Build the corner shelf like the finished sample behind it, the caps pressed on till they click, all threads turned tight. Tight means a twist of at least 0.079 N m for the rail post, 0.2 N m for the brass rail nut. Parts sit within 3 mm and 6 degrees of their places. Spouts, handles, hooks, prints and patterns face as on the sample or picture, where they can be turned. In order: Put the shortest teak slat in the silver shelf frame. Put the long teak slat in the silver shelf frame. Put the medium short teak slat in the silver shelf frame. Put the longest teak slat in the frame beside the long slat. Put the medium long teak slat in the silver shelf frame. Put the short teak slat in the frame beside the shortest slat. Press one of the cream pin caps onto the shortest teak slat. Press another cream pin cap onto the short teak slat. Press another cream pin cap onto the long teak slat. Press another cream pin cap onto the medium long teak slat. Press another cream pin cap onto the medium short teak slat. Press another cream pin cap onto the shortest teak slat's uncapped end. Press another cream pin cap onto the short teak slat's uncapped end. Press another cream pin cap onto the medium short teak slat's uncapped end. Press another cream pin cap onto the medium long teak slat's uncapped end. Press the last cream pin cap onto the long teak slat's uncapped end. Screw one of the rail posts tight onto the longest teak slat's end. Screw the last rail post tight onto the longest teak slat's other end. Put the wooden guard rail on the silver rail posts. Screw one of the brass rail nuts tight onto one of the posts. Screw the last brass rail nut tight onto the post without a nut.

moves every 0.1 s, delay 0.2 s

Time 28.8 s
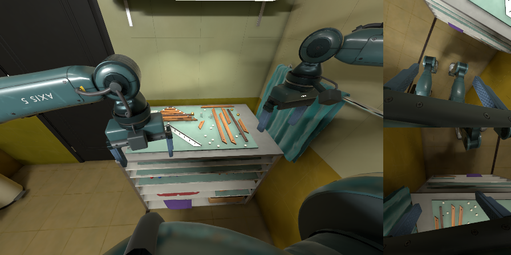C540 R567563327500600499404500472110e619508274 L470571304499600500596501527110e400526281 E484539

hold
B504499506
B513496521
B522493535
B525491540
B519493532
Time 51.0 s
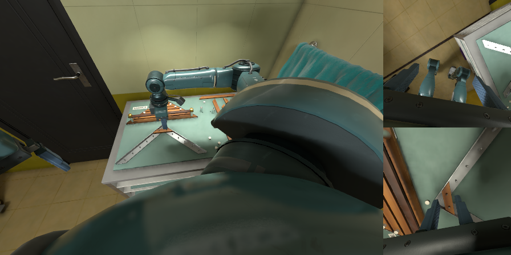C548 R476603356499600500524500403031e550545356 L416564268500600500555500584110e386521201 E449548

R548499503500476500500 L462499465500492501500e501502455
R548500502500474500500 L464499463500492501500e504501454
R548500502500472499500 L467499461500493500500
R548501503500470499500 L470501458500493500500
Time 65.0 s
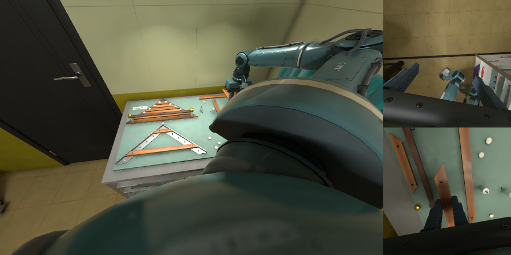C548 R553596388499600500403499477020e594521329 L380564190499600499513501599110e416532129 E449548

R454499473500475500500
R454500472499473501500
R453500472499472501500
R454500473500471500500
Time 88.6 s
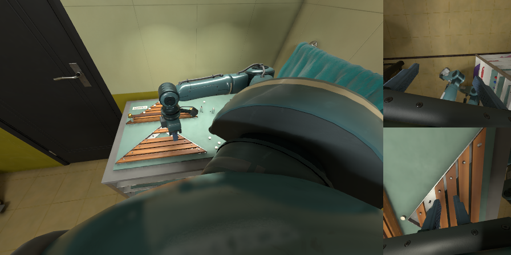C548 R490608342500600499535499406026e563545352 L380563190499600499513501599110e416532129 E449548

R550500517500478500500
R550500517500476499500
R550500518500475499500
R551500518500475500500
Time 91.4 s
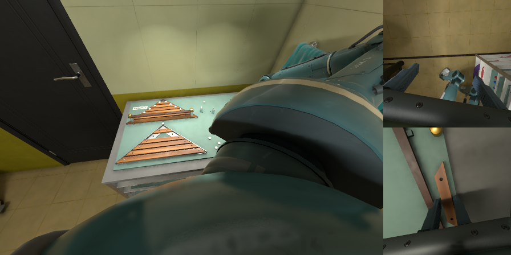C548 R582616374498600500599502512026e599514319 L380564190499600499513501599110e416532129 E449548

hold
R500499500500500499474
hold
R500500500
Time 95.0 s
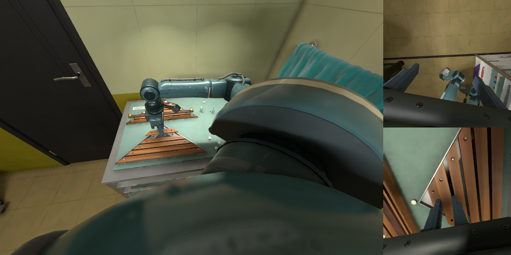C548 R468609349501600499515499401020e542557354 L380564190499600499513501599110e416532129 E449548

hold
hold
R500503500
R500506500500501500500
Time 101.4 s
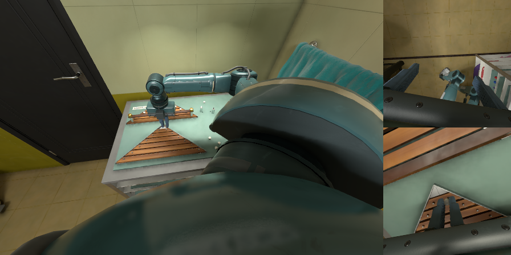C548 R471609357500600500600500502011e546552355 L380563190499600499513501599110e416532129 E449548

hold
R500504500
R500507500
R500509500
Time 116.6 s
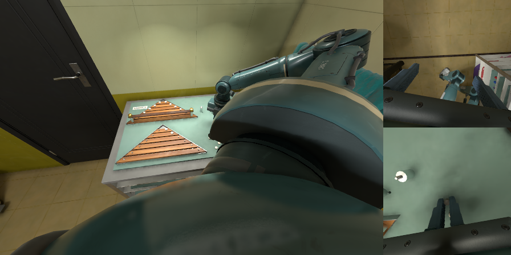C548 R536616370499600499587500451011e589522335 L380563190499600499513501599110e416532129 E449548

hold
hold
R500493500
R499485499
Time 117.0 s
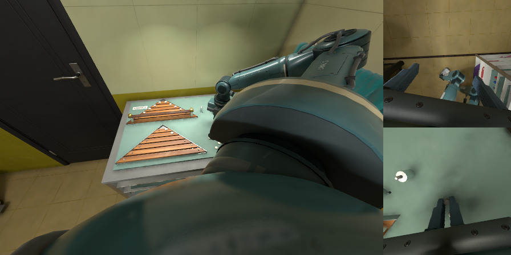C548 R536616370499600499587500451011e589522335 L380563190499600499513501599110e416532129 E449548

R492478491
R483476481
R475484472
R469494466
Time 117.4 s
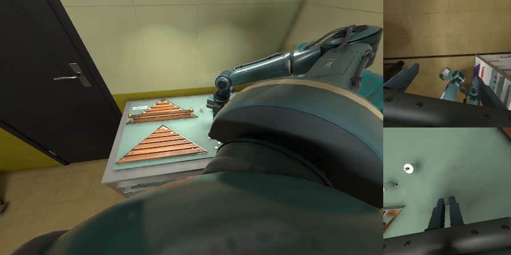C548 R532608366499600499587500451011e590520333 L380563190499600499513501599110e416532129 E449548

R467499463
R467500463
R466500463
R467501463
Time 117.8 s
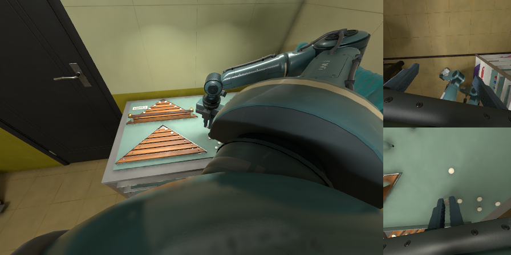C548 R518606350500600499587500451011e586525338 L380563190499600499513501599110e416532129 E449548

R470502467
R475504472
R484507482
R492508491
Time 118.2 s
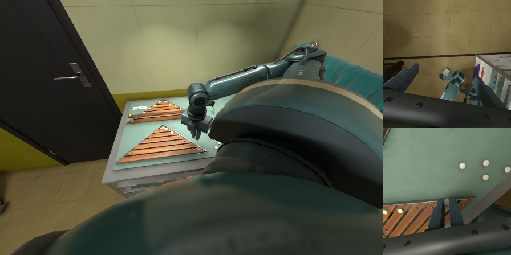C548 R505607335501600499587499452011e577536346 L380563190499600499513501599110e416532129 E449548

R497505497
hold
hold
R500504500
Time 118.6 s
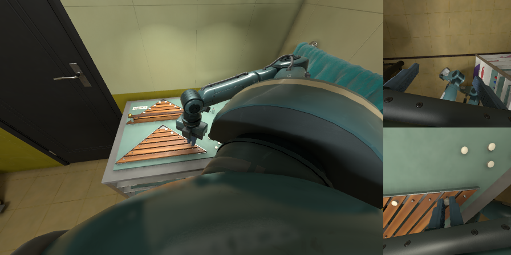C548 R503609333501600499587499452011e574539347 L380563190499600499513501599110e416532129 E449548

R500507500
R500508500
R500509500
R500510500
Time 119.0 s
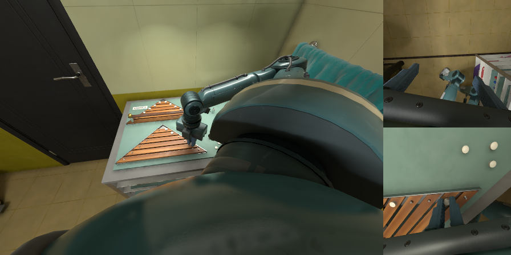C548 R503612333501600499588499452011e574540347 L380563190499600499513501599110e416532129 E449548

R500510500
R500513500
R500516500
hold
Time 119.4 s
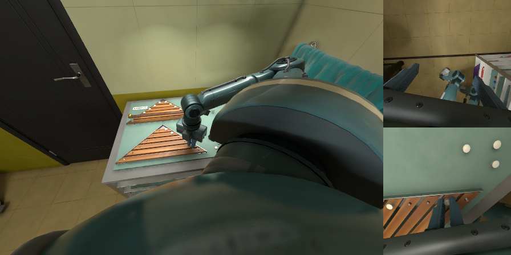C548 R503613334500600500588500452011e573541348 L380564190499600500513500599110e416532130 E449548

hold
hold
R500507500
R500499500
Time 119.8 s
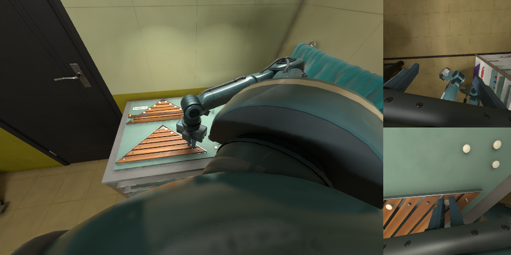C548 R503614334501600500588500452011e573541348 L380564190499600500513500599110e416532130 E449548

R500498500
hold
hold
hold
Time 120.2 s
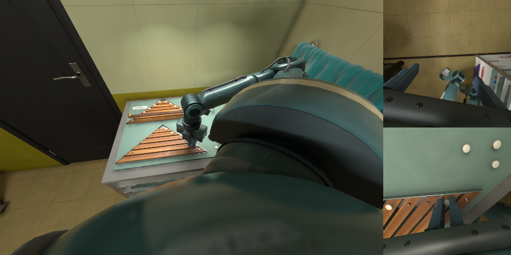C548 R503613333501600499587499452011e574541347 L380563190499600499513501599110e416532129 E449548

R500499500500500500510
R500500500
hold
hold
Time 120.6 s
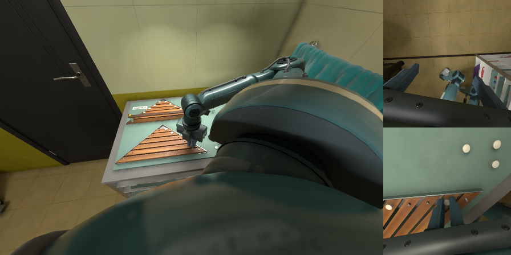C548 R503613333501600499587499452020e574541347 L380563190499600499513501599110e416532129 E449548

hold
R500493500
R502487502500500500508
R513486513
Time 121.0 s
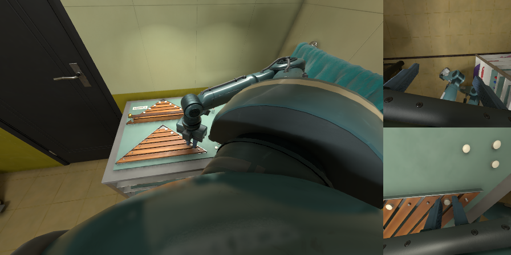C548 R503612333501600499587499452021e574540347 L380563190499600499513501599110e416532129 E449548

R524489525
R531494532
R535499534e525472479
R536500535
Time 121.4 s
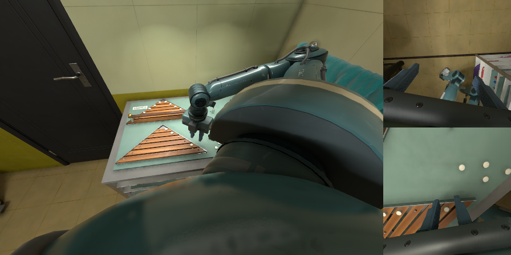C548 R512607342500600499587499451029e582529342 L380563190499600499513501599110e416532129 E449548

R534500535
R532501531
R527501527
R519502519
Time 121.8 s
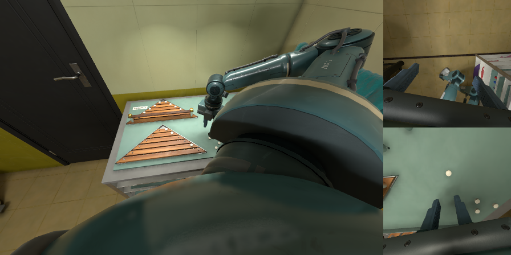C548 R527607357499600499587500451029e590521334 L380564190499600499513501599110e416532129 E449548

R511504510
R505503504501500499500
hold
hold
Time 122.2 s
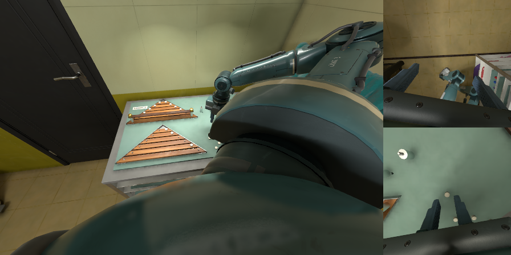C548 R533609363500600499587500451029e591519332 L380564190499600499513501599110e416532129 E449548

R499506500
R499511500
R500515500
R500516500
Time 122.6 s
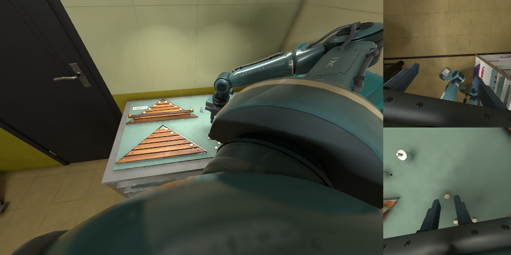C548 R532611363500600500587500451029e590520333 L380564190499600499513501599110e416532129 E449548

R500513500500500501500
R500508500
hold
R500501500
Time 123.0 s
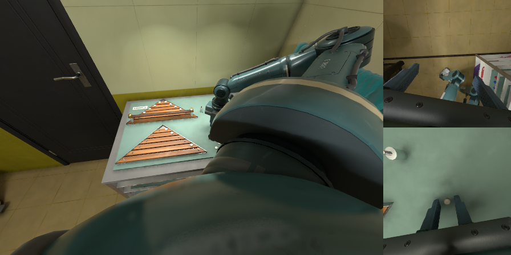C548 R533616363499600500587500451029e589521335 L380564190499600499513501599110e416532129 E449548

R500500500500500500471
hold
hold
hold
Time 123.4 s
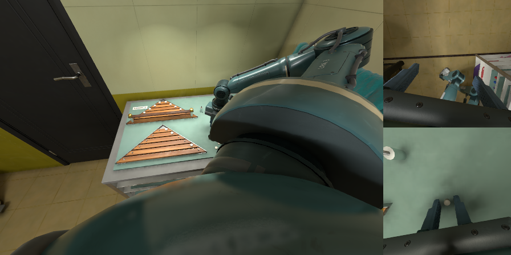C548 R533617363499600500587500451018e589521335 L380564190499600499513501599110e416532129 E449548

hold
hold
hold
hold
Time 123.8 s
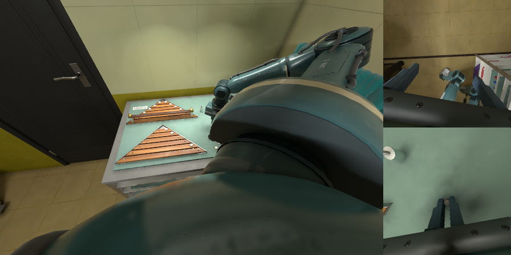C548 R533617363499600500587500451011e589521335 L380564190499600499513501599110e416532129 E449548

R500492500
R498483498
R486477491
R472477483
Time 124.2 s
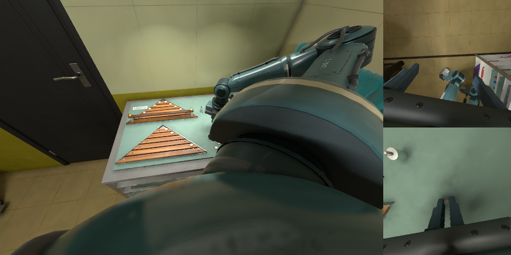C548 R532613363499600500587501451011e590520334 L380564190499600499513501599110e416532129 E449548

R462485476
R456495472
R454500471
R455501471
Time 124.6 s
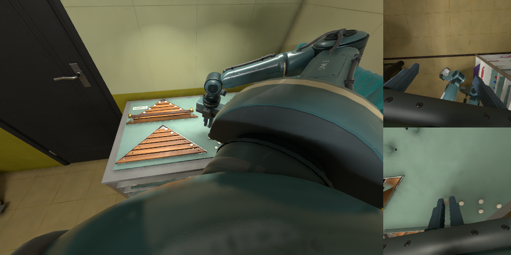C548 R517606353500600500587500451011e585526339 L380564190499600499513501599110e416532129 E449548

R457502473
R463503476
R475506484
R487509492
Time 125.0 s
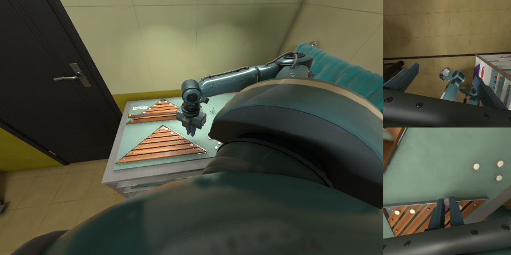C548 R498607341500600500588499452011e571541348 L380564190499600499513501599110e416532129 E449548

R495507496
Re498499501
hold
hold
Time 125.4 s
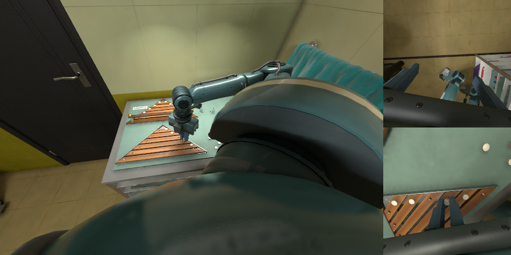C548 R495610339500600500588499452011e568544350 L380564190499600499513501599110e416532129 E449548

R501503501
R501507501
R500509501
R500509500
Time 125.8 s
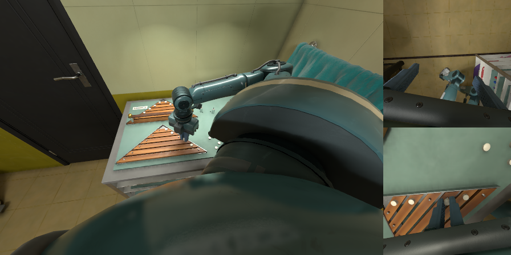C548 R495611339500600500588499452011e568544350 L380564190499600499513501599110e416532129 E449548

R500509500
R500512500
R500513500
R500516500
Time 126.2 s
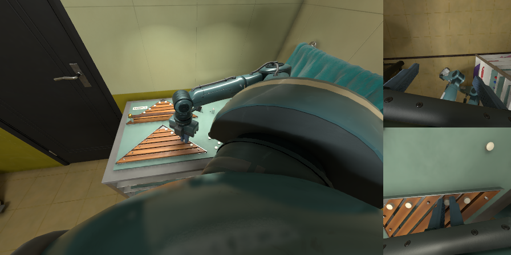C548 R495613339500600500588500452011e567545350 L380564190499600500513500599110e416532129 E449548

R500517500
hold
hold
R500507500
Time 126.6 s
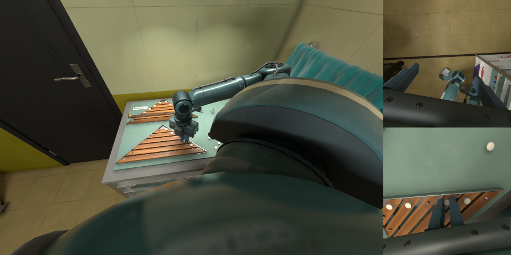C548 R495614340500600500588500452011e567546351 L380564191499600500513500599110e416532130 E449548

R500499500
R500498500
hold
hold
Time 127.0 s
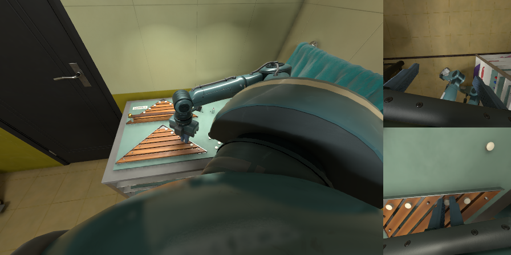C548 R495613339501600499588499452011e567545350 L380563190499600499513501599110e416532129 E449548

hold
R500499500500500500510
R500500500
hold
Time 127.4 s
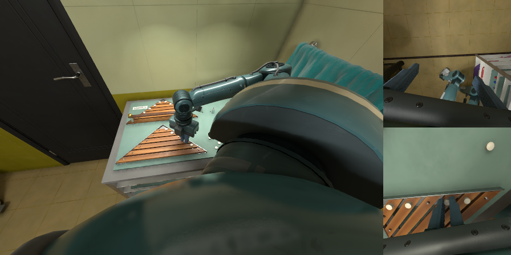C548 R495613339500600499588499452013e567545350 L380563190499600499513501599110e416532129 E449548

hold
hold
R500494500
R503487501500500500507
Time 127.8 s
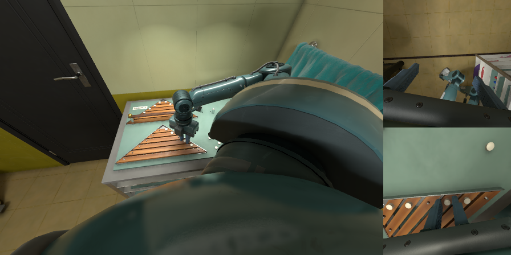C548 R495613339500600500588499452021e567545350 L380564190499600499513501599110e416532129 E449548

R516486503
R532489506
R543494509
R545498510
